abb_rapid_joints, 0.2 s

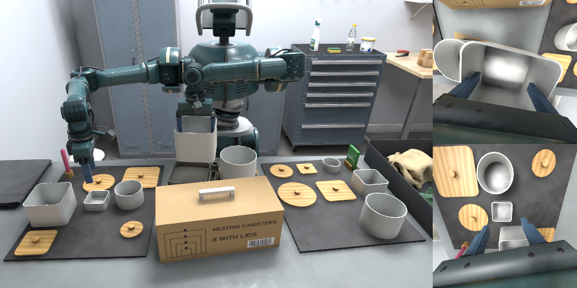R joints 89 71 -88 89 -91 91 -84, 459 -444 149, 0 0 -100, 98 20 0, 67. L joints 108 -4 -94 96 -73 84 -88, 318 -111 210, 0 1 -100, -12 -99 -1, 101. Torso joints 429. Base. Camera 1257 -84 696, -87 4 -49, 4 100 0
T_ROB_R: MoveAbsJ [88.7,71.4,-87.7,89.3,-90.5,91.1,-83.5], vmax, fine, tool0;
T_ROB_R: g_MoveTo 66.8;
T_ROB_L: MoveAbsJ [107.7,-4.3,-93.6,95.8,-72.9,84.1,-88.1], vmax, fine, tool0;
T_ROB_L: g_MoveTo 100.9;
Set_torso [428.5];
Set_base [0.0,0.0,0.0];

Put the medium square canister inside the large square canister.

T_ROB_R: MoveAbsJ [88.0,70.3,-87.3,78.0,-91.3,90.5,-89.9], vmax, fine, tool0;
T_ROB_L: MoveAbsJ [104.3,-9.6,-96.8,94.4,-76.5,80.2,-85.7], vmax, fine, tool0;
T_ROB_L: g_MoveTo 104.0;
Set_base [-0.2,0.1,0.0];
